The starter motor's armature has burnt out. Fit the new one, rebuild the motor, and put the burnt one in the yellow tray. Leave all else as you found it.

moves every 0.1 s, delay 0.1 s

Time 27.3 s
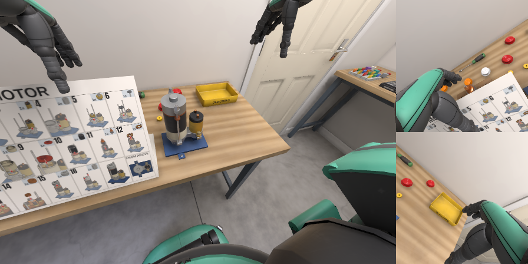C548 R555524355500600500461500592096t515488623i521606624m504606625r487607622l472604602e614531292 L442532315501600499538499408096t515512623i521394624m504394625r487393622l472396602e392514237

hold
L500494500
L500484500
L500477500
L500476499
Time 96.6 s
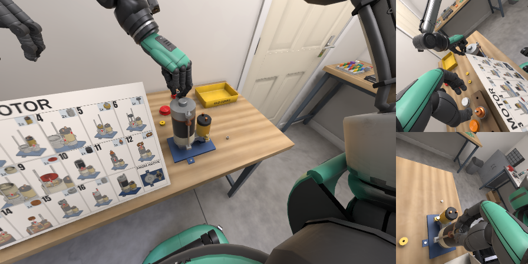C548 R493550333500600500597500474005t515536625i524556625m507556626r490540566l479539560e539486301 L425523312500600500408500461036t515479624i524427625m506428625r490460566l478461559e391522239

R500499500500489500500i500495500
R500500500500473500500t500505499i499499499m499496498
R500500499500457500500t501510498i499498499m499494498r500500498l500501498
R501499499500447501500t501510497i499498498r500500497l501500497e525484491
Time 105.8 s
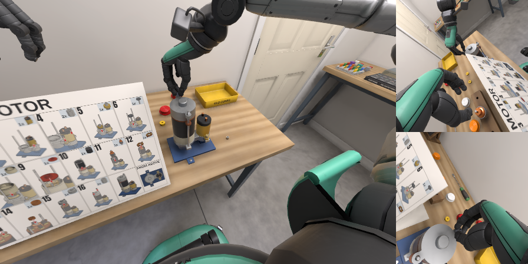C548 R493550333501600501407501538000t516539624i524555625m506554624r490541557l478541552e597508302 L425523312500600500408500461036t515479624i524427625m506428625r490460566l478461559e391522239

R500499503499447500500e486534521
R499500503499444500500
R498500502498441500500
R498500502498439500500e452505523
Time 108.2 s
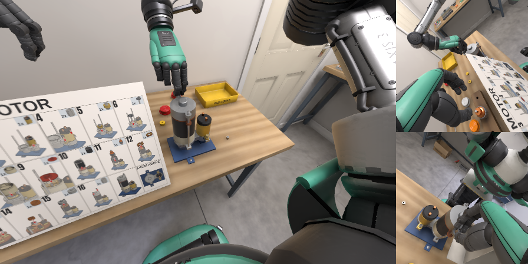C548 R493549333500600501530501405004t515537624i525557626m506556625r490543556l478542551e548497311 L425523312500600500408500461036t515479624i524427625m506428625r490460566l478461559e391522239

R501498500499558500500t500495500i499505499m500505500r500498504l500498503e553519506
R501500500500558500500m500505500r500499503l500499503e557522502
R502499500500559500500i499502500r500498506l501498505
R502499500500559501500l501499502
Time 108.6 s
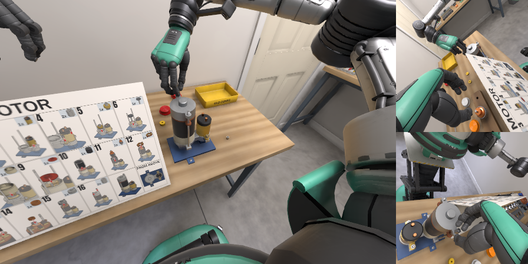C548 R493548333501600500439501421015t515532624i524562625m506561625r490541560l478540554e575507313 L425523312500600500408500461036t515479624i524427625m506428625r490460566l478461559e391522239

R501499499500558501500l500500502
R501499499501558500500r500500502l501499503e542491476
R500499499501557500500r500500502
R500499498501554501500r500500502l501499503e524481475
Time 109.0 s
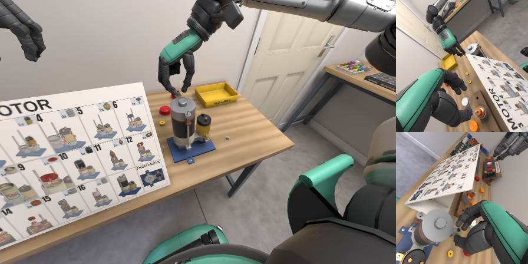C548 R493548333501600500400501493015t515532624i524562625m506562625r490540563l479539558e593504304 L425523312500600500408500461036t515479624i524427625m506428625r490460566l478461559e391522239

R500500498500550501500r500500502
R500500498500547500500r500500502
R499500498500546500500e495483492
R499500499500546499500e490494504
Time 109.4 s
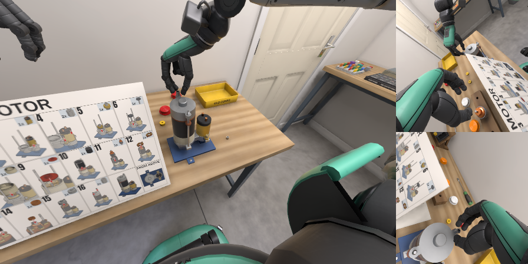C548 R494548333500600500419500559015t515532624i524562625m506562625r490540566l479539559e595496297 L425523312500600500408500461036t515479624i524427625m506428625r490460566l478461559e391522239

R499500500500550499500e479494511
R500499500500555500500e467489513
R499500499500558500500
R499500499500559499500e445473504
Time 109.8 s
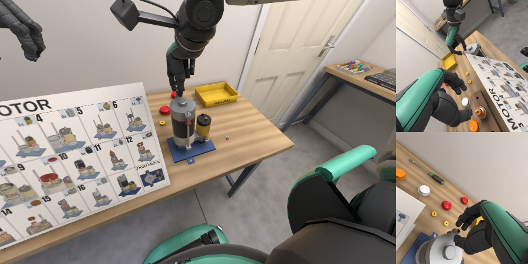C548 R493548333499600499473500596015t515532624i524562625m506562625r490540566l479539559e588494300 L425523312500600500408500461036t515479624i524427625m506428625r490460566l478461559e391522239

R499500499500559498500
R499500500500559498500e441482500
R499500500499558499500e443486497
R500501500499558499500
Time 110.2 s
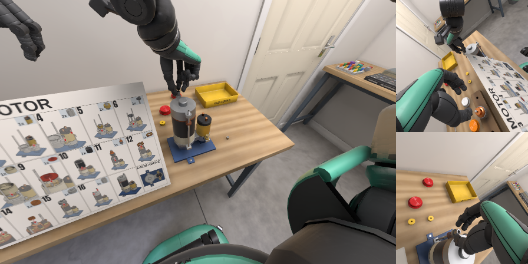C548 R493548333499600500555500583015t515532624i524562625m506562625r490540566l479539559e566484302 L425523312500600500408500461036t515479624i524427625m506428625r490460566l478461559e391522239

R500501499499559499500e454503501
R500502500499557499500
R499501500500548499500
R500502500500539499500
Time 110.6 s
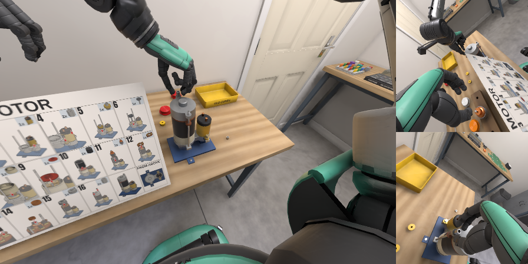C548 R493549333500600500600500508015t515532624i524562625m506562625r490540566l479539559e545486302 L425523312500600500408500461036t515479624i524427625m506428625r490460566l478461559e391522239

R500502500500534499500e484503498
R500501500500525500500e485494491
hold
hold
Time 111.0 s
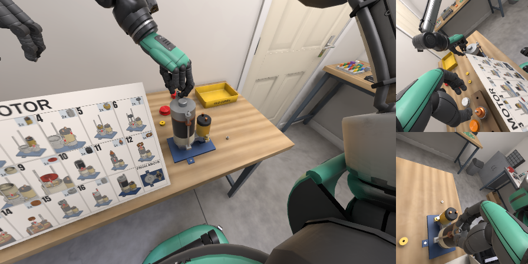C548 R493549333500600500596500473015t515532624i524562625m506562625r490540566l479539559e540486301 L425523312500600500408500461036t515479624i524427625m506428625r490460566l478461559e391522239

R501500500500500500500
hold
Rt500499500
Rt500504500i500495500m500496500
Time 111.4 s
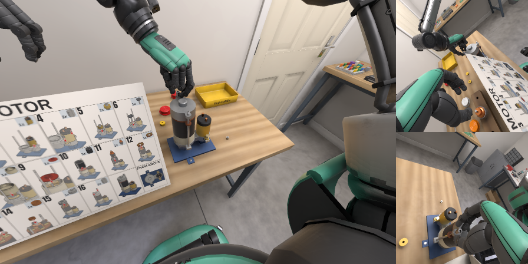C548 R493549333500600500596500472015t515532624i524562625m506562625r490540566l479539559e539486301 L425523312500600500408500461036t515479624i524427625m506428625r490460566l478461559e391522239

R500499499500499500500
Ri500495500m500496501
R500499500500499500500t500503501i500495500m500496501
R500500500500498500500t500503500i500495500m500496500
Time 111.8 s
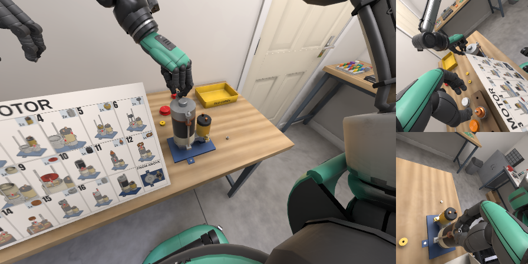C548 R493549333500600500596500473006t515535624i524557626m506557626r490540566l479539559e539486301 L425523312500600500408500461036t515479624i524427625m506428625r490460566l478461559e391522239

R500500500500497500500t500502500i500499500m500494500
R500500500500487501500t500503499i500498499m500499499
R500500500500472501500t500507498i499496498m500498498r500500499l500501499
R501499499500457500500t501509497i499494498m500497497r500500497l500500497e515487492
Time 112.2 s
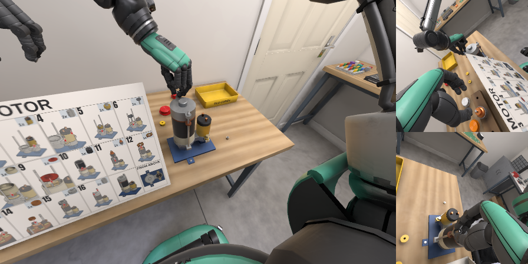C548 R493550333500600500600500494002t515537624i524554625m506555625r490540566l479539559e541484300 L425523312500600500408500461036t515479624i524427625m506428625r490460566l478461559e391522239

R501499499500448500500t501509497m500496498
R501499499500444500500t500510497r500500497l501500497
R502498499500443500500i498495498r500500497
R502499499500443500500r500500497l501501498e550504504
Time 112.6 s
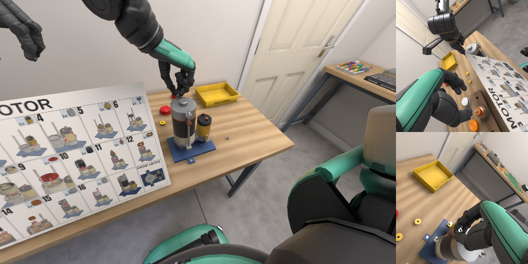C548 R493549333500600499574500567000t516538624i524553625m506554625r490540562l479539556e555480298 L425523312500600500408500461036t515479624i524427625m506428625r490460566l478461559e391522239

R501499500500443501500t500511496m500496498r500500497l500500498e556516510
R502499500500443501500r500500497l500500498e560526511
R502499500501443501500
R502499501501443501500r500501498l500501498
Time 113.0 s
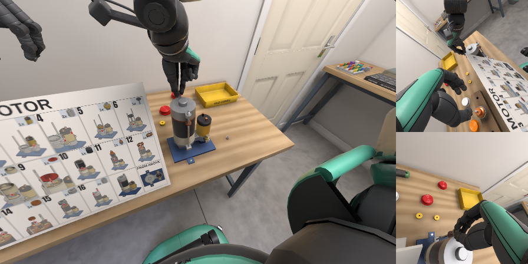C548 R493549332500600500499500600000t516538624i523554625m506553624r491540559l479539553e578489302 L425523312500600500408500461036t515479624i524427625m506428625r490460566l478461559e391522239

R501499501500443500500e550533498
R501499502500445500500
R501499502500447501500t499510497r499501499l500501499
R501499502499450501500
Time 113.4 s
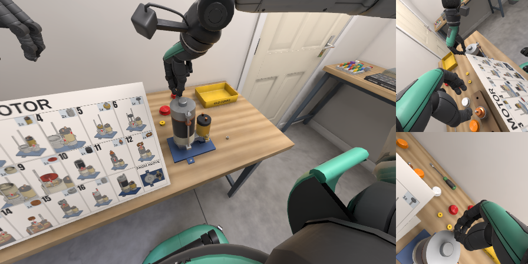C548 R493549332501600501427500568000t516539624i524554625m506554624r490541557l479541552e595503302 L425523312500600500408500461036t515479624i524427625m506428625r490460566l478461559e391522239

R500499503499451501500
R500499503499450501500m500497499r500501499l500501500e496532515
R500499503499447501500e487533520
R500500503499444500500
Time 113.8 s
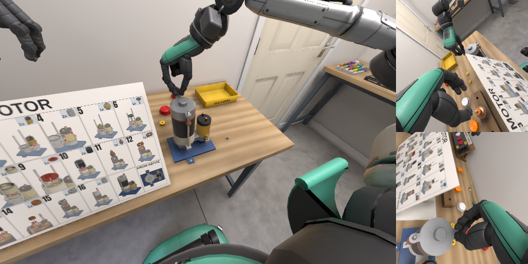C548 R493549333501600501400501500000t516539624i524555626m506554625r490542556l478542551e595515307 L425523312500600500408500461036t515479624i524427625m506428625r490460566l478461559e391522239

R499500503499443500500
R498500502498442500500t498509496i499492497r500501500e457507521
R498500501498442500500
R498500501498442500500e445499516
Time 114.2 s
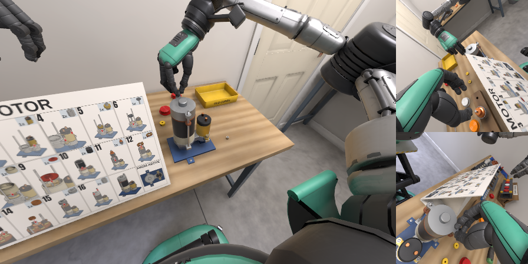C548 R493549333500600502433501426000t516540624i525555625m506554625r490543556l478542551e578519315 L425523312500600500408500461036t515479624i524427625m506428625r490460566l478461559e391522239

R498500500499442499500e444495511
R498500499499443499500e446494506
R498500498499450499500e456481499
R498500498499458499500e464459489 Le500499500
